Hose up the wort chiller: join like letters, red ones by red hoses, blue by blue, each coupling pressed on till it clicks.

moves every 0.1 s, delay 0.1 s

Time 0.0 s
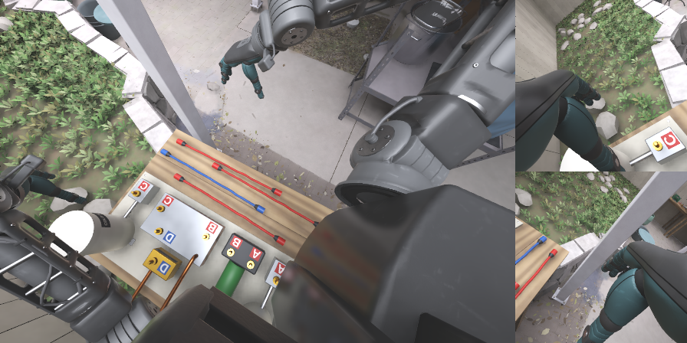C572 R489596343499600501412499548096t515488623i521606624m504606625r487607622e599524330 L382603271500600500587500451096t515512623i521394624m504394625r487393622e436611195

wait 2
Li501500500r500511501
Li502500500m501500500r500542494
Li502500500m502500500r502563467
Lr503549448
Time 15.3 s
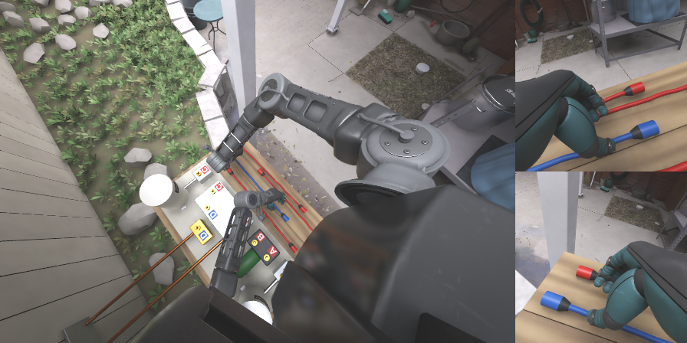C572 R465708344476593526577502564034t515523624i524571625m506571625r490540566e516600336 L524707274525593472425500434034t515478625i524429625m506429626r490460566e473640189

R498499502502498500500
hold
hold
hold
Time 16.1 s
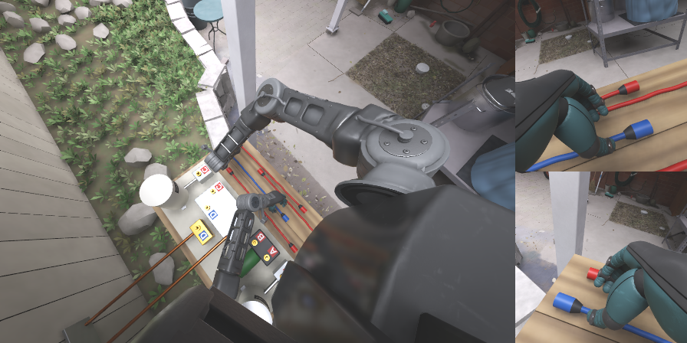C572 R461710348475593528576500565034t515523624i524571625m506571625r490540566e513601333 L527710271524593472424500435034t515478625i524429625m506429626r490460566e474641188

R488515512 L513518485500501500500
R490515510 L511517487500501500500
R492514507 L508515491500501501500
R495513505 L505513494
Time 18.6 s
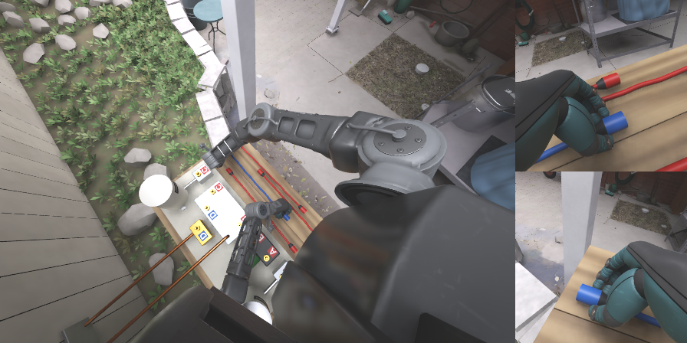C572 R456721354476593529576500565018t515531624i524565625m507563625r490540564e508611322 L534721265524593472422502438023t514473624i524432625m507437625r490460566e479643185

Rt504531487r500500497
Rr500500497 Lm500501500
Ri497485495r500500497 Lt502488497i499505499m499505498r500500498
Rm498484493r500500497 Lt503475492i498512497m499511496r500500497
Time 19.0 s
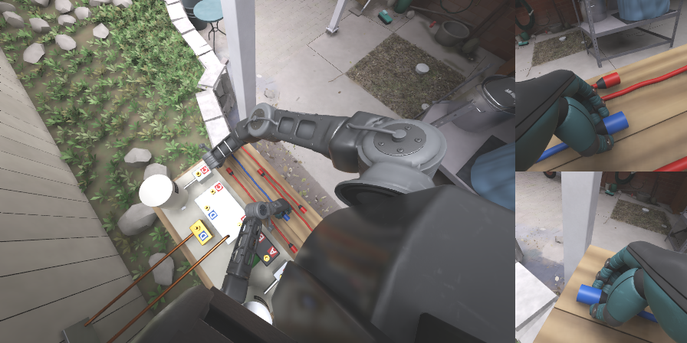C572 R456721354476593529576500565017t514531624i524564624m507562624r490540561e508611322 L534721265524593472422502438023t514473624i524432625m507438625r490460566e479643185

Lt504468487i498516495m498516494r500500497
R500501496r500501498 L496504495m498515494r500500497
R501494495499500500500 L494497496i498517494m498516493r500500497
R502486495498501500500 L492489498500499503500r500500497
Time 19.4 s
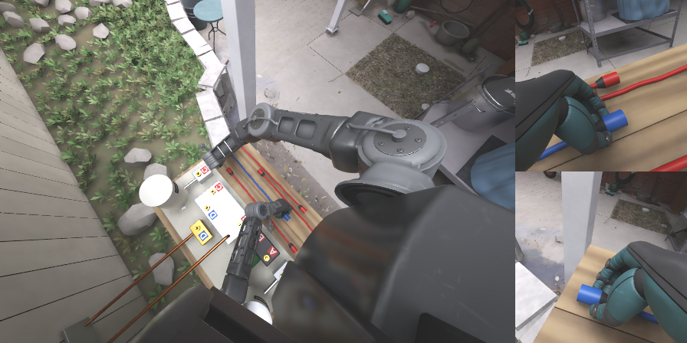C572 R456720354476593528576500565017t514531624i523564625m506562624r490541558e509610323 L533721264524593472422501438016t515467623i523434625m505440624r490460562e479643185

R502477497493505500500t504525490i499489496m500488495r500501498 L491478500503497507500t503474489i498515495m500513495r500500497
R502471499487509500500t503524491i499489497 L491471498506496511500t502472488i498516495r500499497
R500470499484511501500t504527489i498488496m500486494r500501499 L488470493507495514500t502470487i499517495m501513494r500499497
R499471497483511501500t503522492i498490497m499488495r500501499 L485471489508495514500
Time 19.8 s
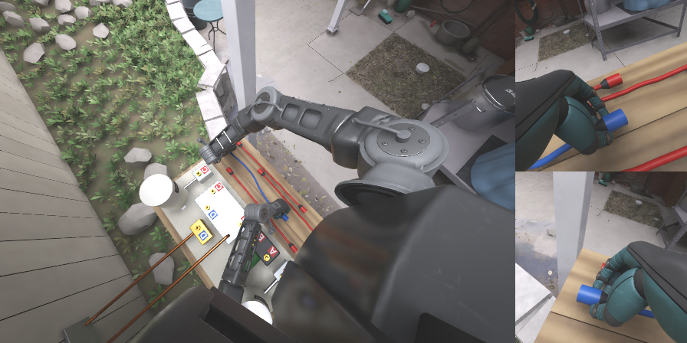C572 R457712352477595520581507559017t514531624i524564625m506562625r490542556e512603331 L529713263515596477424496435015t516468623i523434625m505441624r490459559e474643179

R500473497483511500500 L481473486508495514500m500514493r500499498
R500475496484511500500r500501500 L476475484508496514500
R500476495484511501500 L472477482507496514500
R501478493484511501500 L469479481507496514500
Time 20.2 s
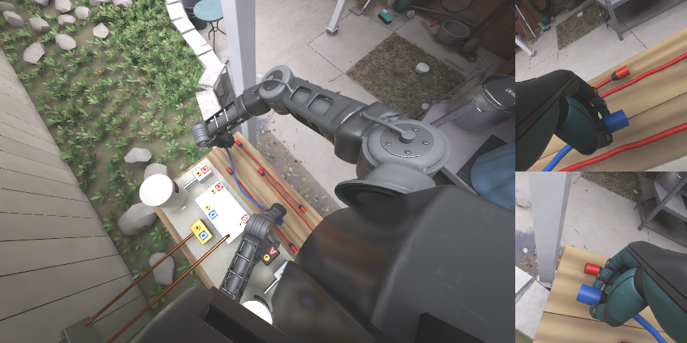C572 R456700350478597500589520541017t515531624i523564625m506562625r490543555e517596339 L520701258495599489431489428015t515468623i525435625m506441624r490458556e467642166

R502480493484511500500 L466481481508497513500
R502481490484511500500 L462482480508497513500
R503483487484511501500 L458484480508496514500
R504484485484511501500 L456485480508496513500
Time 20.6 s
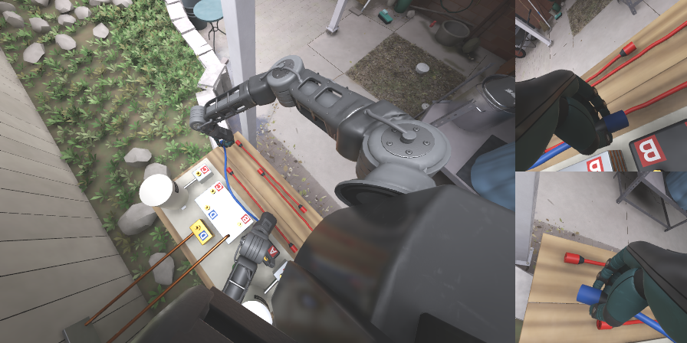C572 R457690346475595481594529519017t515531624i523564625m506562625r490544556e523593343 L505692250476597500438485423015t515468623i525435625m506441624r490458556e460637151

R505486482484511500500 L455486481508497513500
R504487478484511500500 L452487483508497513500
R504489475484511501500 L451489485508497513500
R503491473484511501500 L451490487508497513500
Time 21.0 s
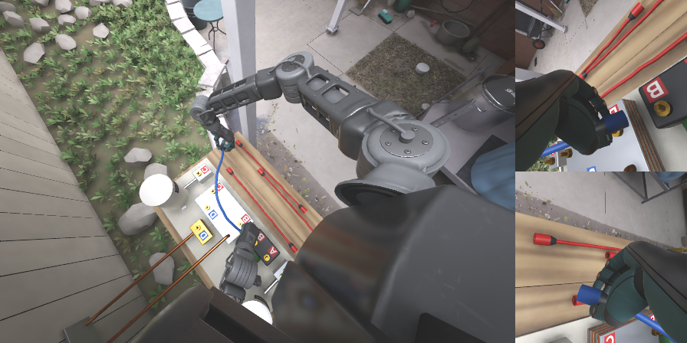C572 R459683336468587461595532493017t515531624i523564625m506562625r490544556e530593346 L481685241455589511447483417015t515468623i525436625m506441624r490458556e454626132

R502492469484511501500t502524491i499488496 L453492489508497512500
R500493466485511501500t502522492i499489496 L454493491508497512500
R499495463485511501500 L457494494508498512500
R496497461484512501500i498489497 L459496496508498512500
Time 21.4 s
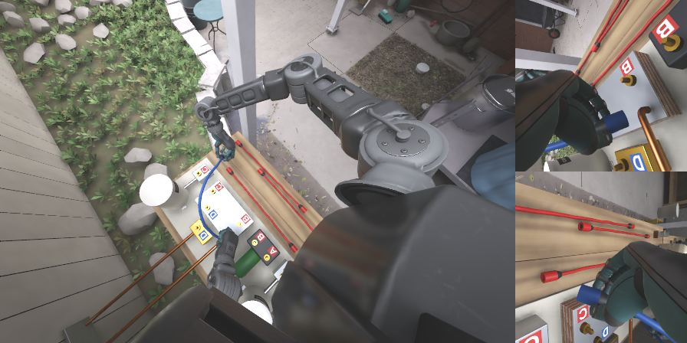C572 R459679323460577450592530473017t514531624i524564625m506562625r490544556e534595347 L462681237441579518453485413015t515468623i525436625m506441624r490458556e452620124

R493498460484512501500 L463498498509497512500
R491500458484511501500t502523492 L467499501509497511500
R488501457484511501500t502522492 L472500504509498511500e505502497
R486503457484511501500t502523492 L474502506509498511500e508506500
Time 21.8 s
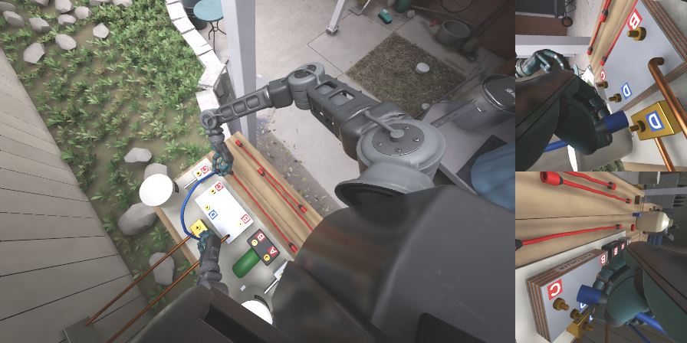C572 R455678303448562440583520449017t514531624i523564625m506562625r490544556e537603344 L443679237426563526459489409015t515468623i525436625m506441624r490458556e454617119

R485505457485512502500t502522492m500489495 L480504508509498511500e513512503
R484507458485512502500t502523492i499488496m500488495 L485506511509497510500e517517506
R484509460485511502500t502527489i498487495m500486494 L490508514509497510500
R483510463486511502500t503530487i498485494m499485493 L494509515508498509500
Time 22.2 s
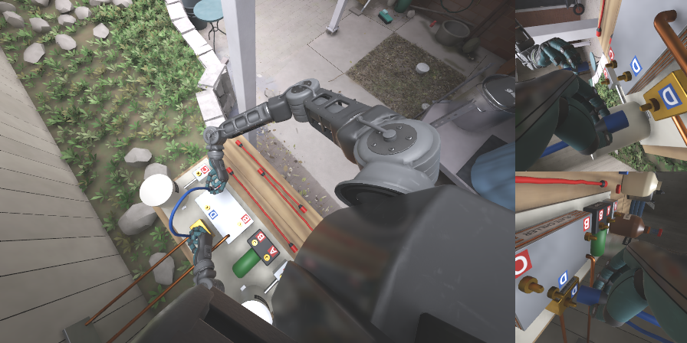C572 R449680286438548438574509433017t514531624i524564625m506562625r490544556e537610340 L436680241418548530463495407015t515468623i525436625m506441624r490458556e458621120

R485512469490508501500t503529488i498486495 L497511514506499506500
R488511477495504501500t504530488 L498511512503500503500
R492506488t504531487i498485495m500484493 L498506507
R498502497500500500500t504528489i498487496m500486494 L499501503500500501500
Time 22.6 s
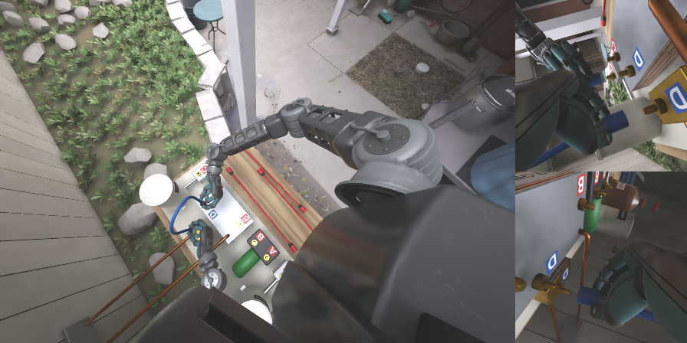C572 R441684272430537439565500424017t514531624i524563624m505562625r490544556e533620331 L433685247413538532465500406015t515468623i525436625m506441624r490458556e465629126

R501501500t503522493i498490497m500489496 Lt503470487i496516494r500499500
hold
Rt502522492
hold
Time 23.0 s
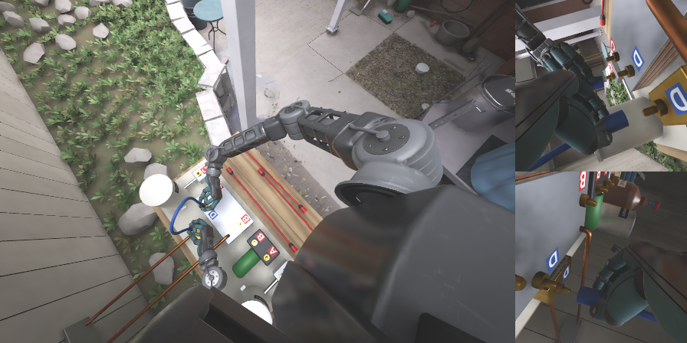C572 R441684272430537439565499424017t514530624i523564625m505562625r490544556e533620331 L433685247413537532465500406015t515468623i522435625m506441624r490457556e465629126

hold
R499507502502500497500 L499505500496500500500
R499513502503500494500 L498510501493500500500
R498514502503500494500 L498512501493500500500
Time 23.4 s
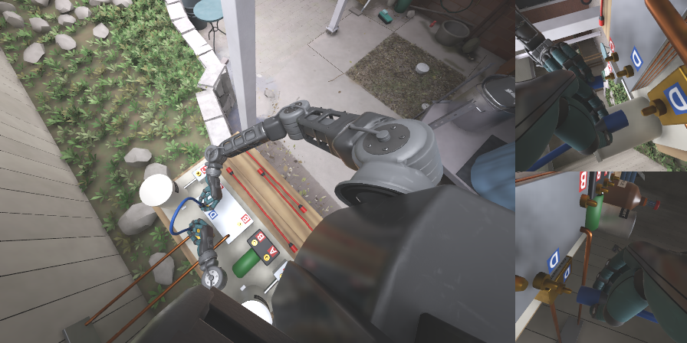C572 R441686272431539440565499424017t514530624i523564625m505562625r490544556e533620330 L433686247413538531465497406015t515468624i522435625m506441624r490457556e465629126

R499514501502500496500 L500513500496500500500
R500513500 L500513500498500500500
R500512499 L500512500
R499509500 L500509500
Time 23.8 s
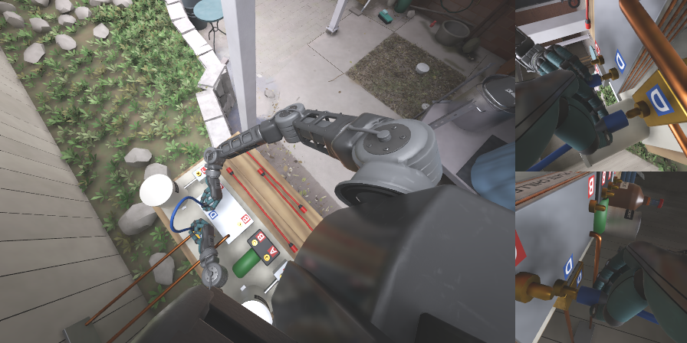C572 R441692272433545441565497424017t514530624i523564625m505562625r490544556e529621328 L433691247413540529465491407015t515468624i522435625m506441624r490457556e464631129

R499507501 L500507500
Lt501471487
Rt502525491i499487496m500487494
Rt502528489i498486495m500486493
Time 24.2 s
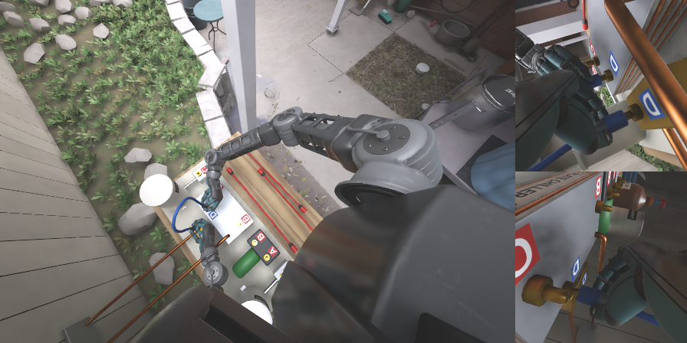C572 R441695272433545441565497424017t514531624i523564625m505562625r490544556e528622326 L433694248413540529465491407015t515468624i522435625m506441624r490457556e465632130

Rt503531486i498484494m500484492
hold
hold
R501507501500500499500t504536483i498481493m499482491 L500507498501500499500t503465484i499519493m499516492
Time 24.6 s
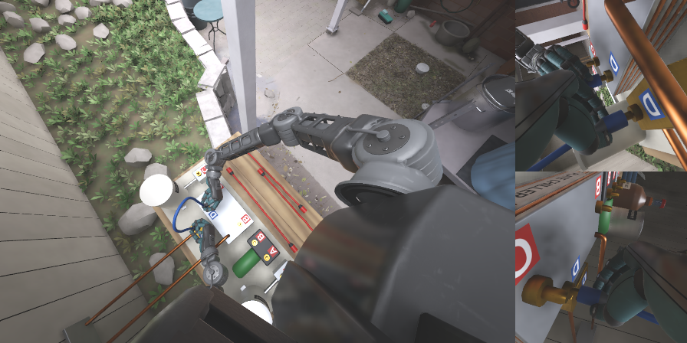C572 R441695272433545441565497424017t514531624i523564625m506562625r490544556e528622326 L433694248413540529465491407015t514468623i522435625m506441624r490457556e465632130

R501512502499500498500t505541479i497479491m499479489 L500512497503500498500t504460479i498522491m499519490
R501515503497500496500t506541478i497478491 L501515495504500498500t505460478m499519489
R501514504496500495500t506541478m500478488 L502514494505499498500m500520489
R502517506496501495500t508542477i498479492 L502517493505500497500t507460478
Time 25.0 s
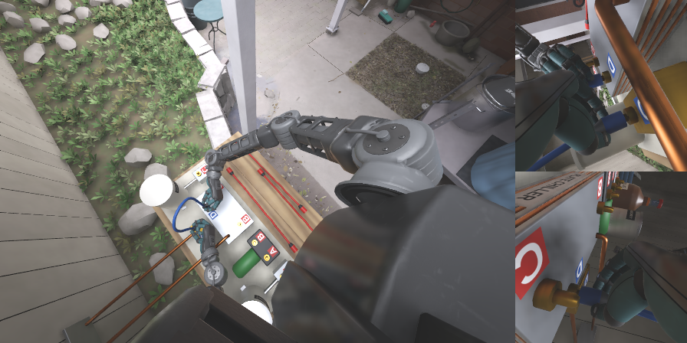C572 R441698272435544438566491425016t512532623i523564625m507563625r490544556e525624322 L433697248413539531465497406015t512468623i521436625m506440624r490457556e469633130

R503519507498501496500 L503519491504500497500t509459477m499520489
R503515506500501497500 L503518490501500497500
R503512505502501499500 L502513492498500498500
R503508503506501502500 L502510494494500500500
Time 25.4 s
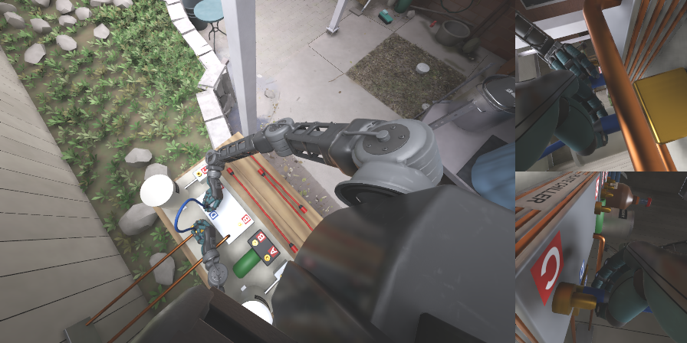C572 R441700273437543435565484426015t509535622i526564625m504566626r490544556e522625318 L433699247414538534465505406015t509466622i521435625m505438624r490457556e470634129

R503504500509501504500 L502505497491500501500
R503500499509501505500 L501501499490499501500
R502497498507501504500 L501498500491500502500
R502496498504501503500 L501497500
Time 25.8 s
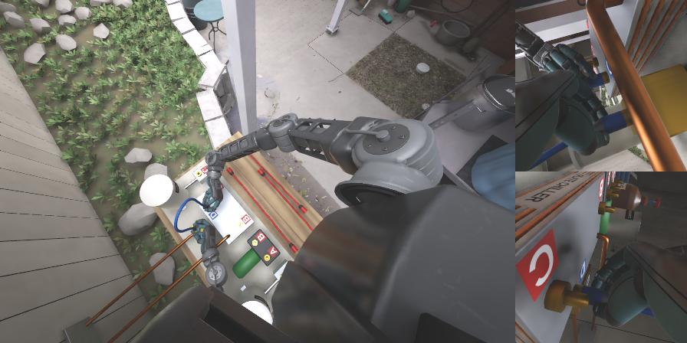C572 R441698273434545439565494425015t512533623i526564625m505564625r490544556e526623323 L433697247413540529466495406015t512467623i521435625m506440624r490457556e469634130

R501496499502500502500t507541477i494480492m500478489 L500496500497500500500
hold
R500497499
Lt505459477m499519491
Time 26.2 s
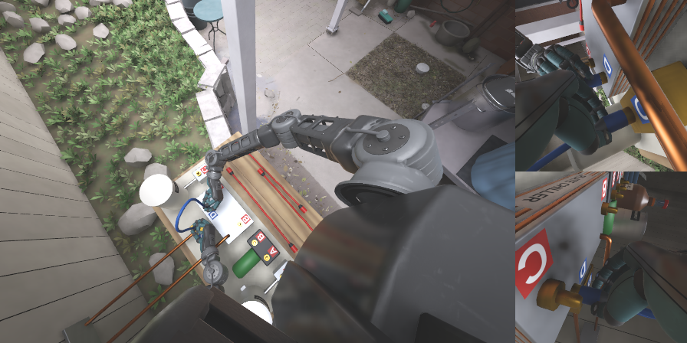C572 R441698273434546441565497424016t514533623i524565625m504563625r490544556e527623324 L433697248413541528465491407014t515467623i521435625m506441624r490457556e468633130

hold
Rt503532485i498484494m501484492 L500498500501500501500t502468485i499517494m500514493
Rt501512496i499494498m501494498 Lt501488497i500506499m501505498
Rt500499500i500501500m500501500 Lt500501500i500499500m500499500
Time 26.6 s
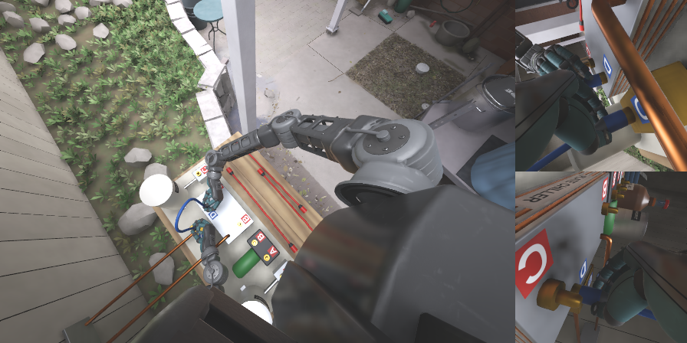C572 R441698273433546441565498424016t514533623i524564625m504563625r490544556e527623324 L433697248413540529465491407015t515468623i522435625m506441624r490457556e468633130

Rt500498500i499503500m500503500 Lt500503500i499497500m499497500
Rt500497499i500505500m499505500 L500499500t499504499i499495499m500495499
Rt500491500i500509500m501507500r500498504 Lt499510500i501491500m500491500r500502504
Rt500491500i500506500r500497506 Lt500508501i502495501m500492501r500501505
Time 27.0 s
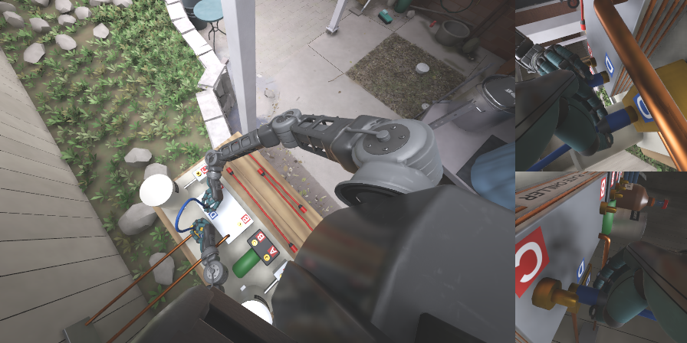C572 R441697272433545441565497424023t514529624i524568625m504566625r490544556e527623325 L432696248413540529465491407021t515471623i521432625m506437624r490457556e468633130

Rt500495501i500501500m502503500r500497507 Lt500504501i502500501r500501505
R501500501r500499506 L501500500r500501505
R505497505502499500500r500500504 L507497498499500498500m500499500r500501505
R510493509504497500500t501501500m501500500 L514494496498501496500
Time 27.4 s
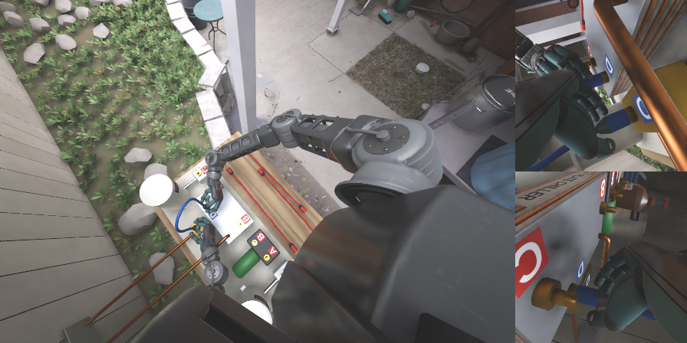C572 R441697272433545441565497424035t514521624i524572625m505571625r490540563e528623325 L433696248413540529465491407034t515478624i523428626m506430625r490459562e468633130

R512492511508493499500r500500501 L516493495495502493500
R510492510513490499500e497479518 L515492496493502490500
R508492510515489499500 L515492496493502489500
R508493511515488499500 L518493496493503488500
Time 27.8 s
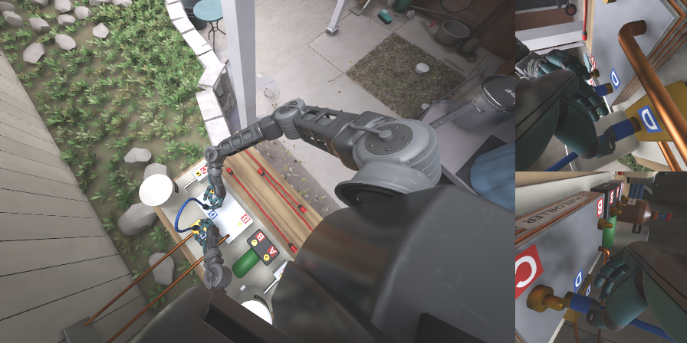C572 R446694276439553441572506431034t515522624i524572625m506571625r490540566e529617332 L439694246418550527462489408034t515478624i523429626m506429625r490459566e464630127

R510494510515488499500 L521495496492503487500r500501500
R509494510515488499500 L522495496492503488500
R508496511515488499500 L524496497492503488500
R509497511514488498500 L526497497492503487500
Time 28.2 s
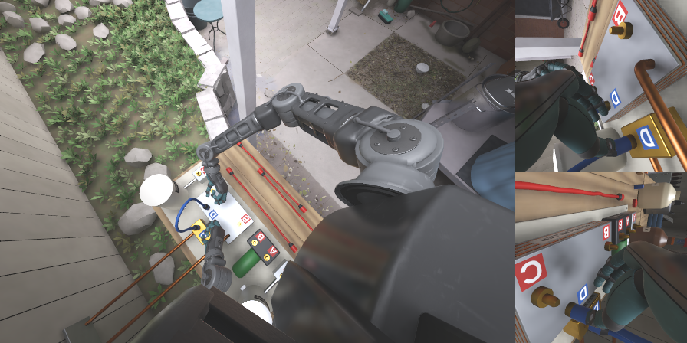C572 R450692282451568446584521450034t515522624i524572625m506571625r490540566e525606338 L450691244431569524455485412034t515478624i523429626m506429625r490460566e455624128

R509497510514489498500 L529498498492503487500
R508498510515489499500 L531498498493503488500
R509500511515488499500 L534499498493503488500
R509500511515488499500 L535500498492503488500
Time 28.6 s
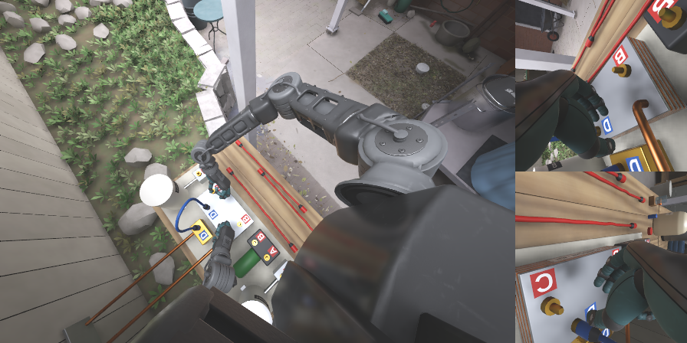C572 R454691286460579453591527468034t515522624i524572625m506571625r490540566e523602339 L462691243445581519449484415034t515478624i523429626m506429625r490460566e452624130

R509501512515488499500 L537502498492503487500
R509502513515488499500 L539503498492503487500
R510504512515489499500 L541504498492503488500
R510505512515489499500 L542504498493503488500
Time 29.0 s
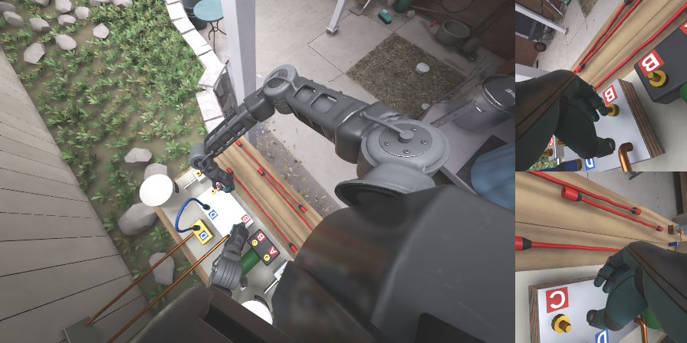C572 R459692293469590468595531495034t515522624i524572625m506571625r490540566e518596339 L481692241464593509441485421034t515478624i523429626m506429625r490460566e452627136

R510505513515488499500 L543505498493503488500
R511506513515488499500 L543506498492503488500
R511506513515489499500 L543508498492503487500
R511507513515489498500 L543509498492503487500
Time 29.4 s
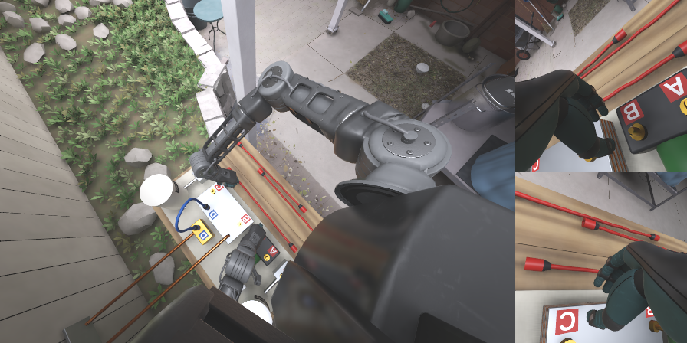C572 R463695298474595482595529515034t515522624i524572625m506571625r490540566e515594339 L498694240479598501436487424034t515478624i523429626m506429625r490460566e455631141

R510508512515488499500 L541508497492503488500
R510509512515488499500 L539509498493503488500
R511510512515489499500 L536510498493503488500
R510510510515489499500 L533510498492502488500
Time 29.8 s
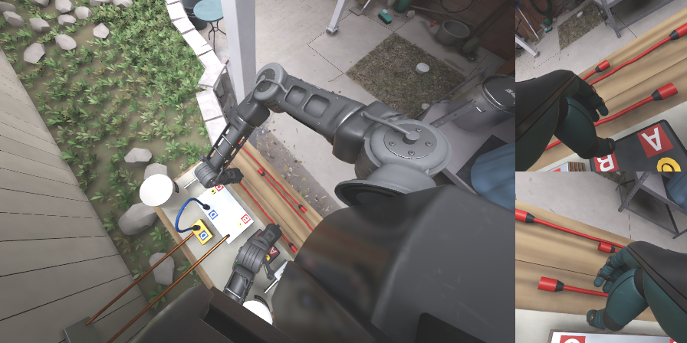C572 R468699305478597502589520540034t515522624i524572625m506571625r490540566e511594335 L519699238499599489430491430034t515478624i523429626m506429625r490460566e461637150

R508510508515488499500 L528511498492503488500
R507511506515488499500e485505485 L523512499493503487500
R505511504515489499500e487511483 L515511500493503487500
R503510503514490499500e494517485 L509510500493503489500
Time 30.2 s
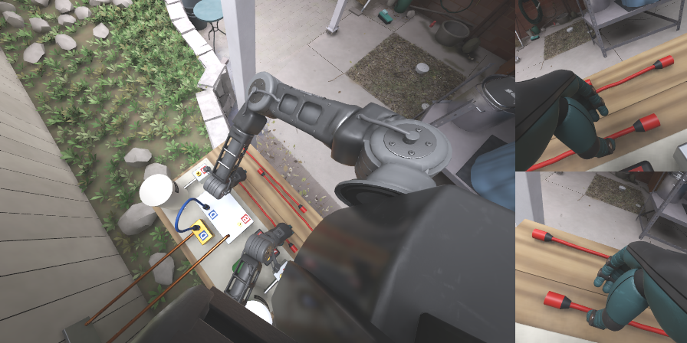C572 R472703309477595520581507558034t515522624i524572625m506571625r490540566e505597329 L531704237517596477426497433034t515478624i523429626m506429625r490460566e464640156

R502507501508493500500e499514491 L503507500495501493500
R501502500503497500500e501506497
L500500500500500500500
hold
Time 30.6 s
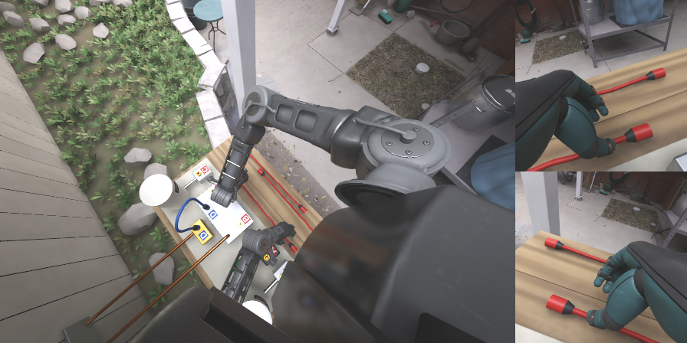C572 R472705310475593528576500565034t515522624i524572625m506571625r490540566e505600327 L533706237525593471424500435034t515478624i523429626m506429625r490460566e465640158

R500502501 L501501499
R496507505500501500500 L504506495
R491513509 L507513489500501500500
R488517512 L510517486500502500500
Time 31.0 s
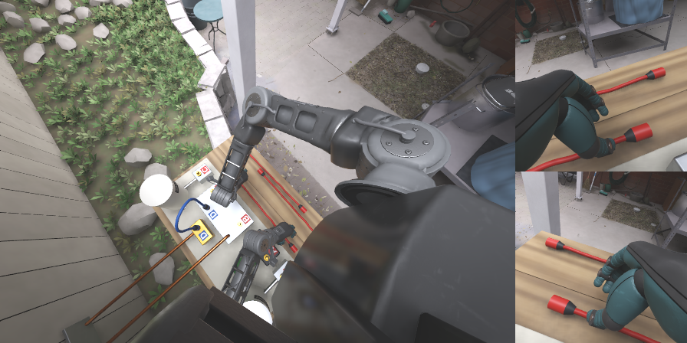C572 R472707311476593528576500565034t515522624i524572625m506571625r490540566e505601327 L534707236524593471424500435034t515478624i523429626m506429625r490460566e465640157

R487518513 L510518486
R489518512 L510517488500501500500
R491517510500501500500 L508517489500502500500
R493515507 L505515492
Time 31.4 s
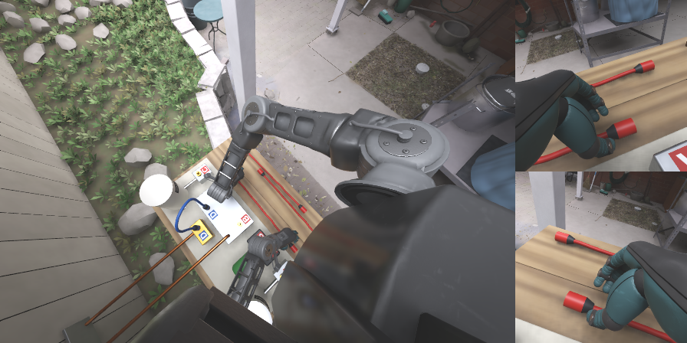C572 R466714316476593528576500565034t515522624i524572625m506571625r490540566e504605323 L538715230524593471423500437034t515478624i523429626m506429625r490460566e468641155

R495513504 L503513496
R498510502 L502510498
R500507501 L501507499
R500504501
